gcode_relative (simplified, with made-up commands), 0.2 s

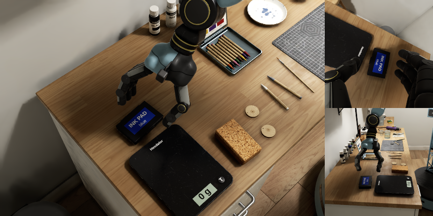R 981 47 104, 42 36 -83, 86 -44 24, 94, tips 0 -61 176, 30 57 178, 0 57 178, -30 57 178. Camera 910 557 895, 4 -54 -84, -100 -6 0

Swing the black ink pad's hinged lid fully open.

G91 G1 X4.4 Y-3.7 Z-15.2 A0.6 B-0.3 C-0.2 S94.7
